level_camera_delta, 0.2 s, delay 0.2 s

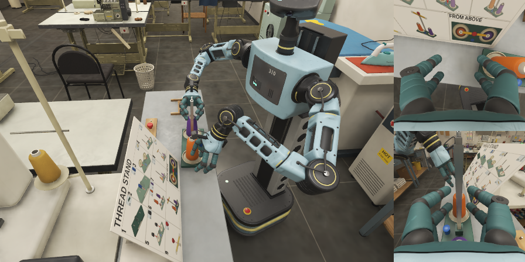R -18 569 762, 2 15 -99, -100 -1 -2, 27, tips 18 -22 131, 19 22 131, -19 22 131, -19 -22 131. L 14 623 547, -44 89 -9, -21 -1 98, 61, tips 19 39 131, 19 -39 131, -19 -39 131, -19 39 131. Base. Camera 754, 0 66 76, 100 -1 0

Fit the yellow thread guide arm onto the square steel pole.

R466477560528497501501t500500500i500501500m500500500r500500500 L500500501500500500501i500499500m500500500r500500500 B500500500
